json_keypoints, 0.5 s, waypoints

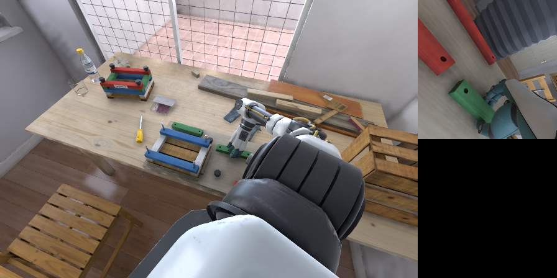R 243 -505 38, 28 12 -95, -39 92 0, 31, tips 15 22 124, 24 68 125, 6 68 125, -10 40 66, -22 39 60. Base. Head -51 54. Camera 36 -63 793, 37 -45 -81, -77 -64 0
{"arm": {"points": [208.8, -519.5, 152.2, 252.8, -528.4, 38.0, 233.1, -481.4, 38.1], "thumb": [15.3, 22.1, 124.3], "index": [23.7, 67.6, 125.2], "middle": [6.4, 68.3, 125.3], "ring": [-9.6, 40.3, 65.6], "little": [-21.6, 39.0, 60.1]}, "base": [0.0, 0.0, 0.000], "head": [-0.882, 0.939]}

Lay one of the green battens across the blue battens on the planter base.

{"arm": {"points": [209.2, -519.6, 163.0, 249.3, -519.3, 48.8, 237.3, -490.7, 48.9], "thumb": [19.3, 62.4, 108.1], "index": [21.6, 49.1, 119.2], "middle": [5.1, 47.7, 116.9], "ring": [-9.5, 40.2, 61.7], "little": [-20.2, 39.6, 55.3]}, "base": [0.2, 0.1, 0.000]}
